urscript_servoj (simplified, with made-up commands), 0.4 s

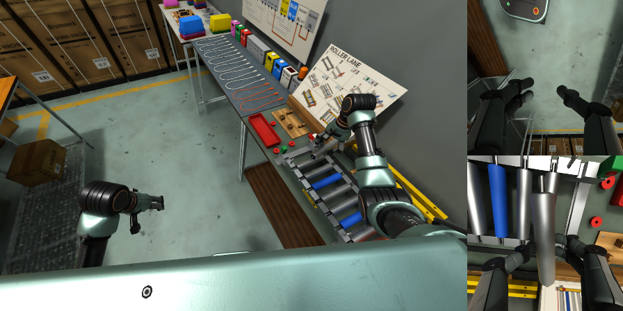R joints 27 30 80 27 -108 -35, 530 -440 131, 0 0 -100, 87 49 0, 25, tips 0 -21 144, 12 21 146, -12 21 146. L joints -19 19 140 17 -107 -66, 331 269 129, 21 0 -98, -15 99 -3, 36, tips 0 27 145, 12 -26 146, -12 -26 147. Torso joints 891. Base. Camera 124 -7 731, 55 -4 -83, -8 -100 0
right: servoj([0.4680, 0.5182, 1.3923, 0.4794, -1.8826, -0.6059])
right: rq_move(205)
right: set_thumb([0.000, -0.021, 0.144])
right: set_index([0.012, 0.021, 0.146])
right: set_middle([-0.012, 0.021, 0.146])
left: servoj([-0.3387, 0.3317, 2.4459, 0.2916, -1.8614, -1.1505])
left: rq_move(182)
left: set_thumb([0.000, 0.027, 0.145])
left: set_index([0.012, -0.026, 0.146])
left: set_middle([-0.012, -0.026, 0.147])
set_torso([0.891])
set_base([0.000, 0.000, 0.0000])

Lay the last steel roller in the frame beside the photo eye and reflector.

right: servoj([0.5429, 0.3066, 1.2921, 0.2692, -1.8441, -0.4762])
right: rq_move(234)
right: set_thumb([0.000, 0.010, 0.128])
right: set_index([0.012, -0.006, 0.134])
right: set_middle([-0.012, -0.005, 0.136])
left: servoj([-0.3405, 0.3305, 2.4481, 0.2906, -1.8613, -1.1510])
set_base([0.000, 0.000, 0.0003])
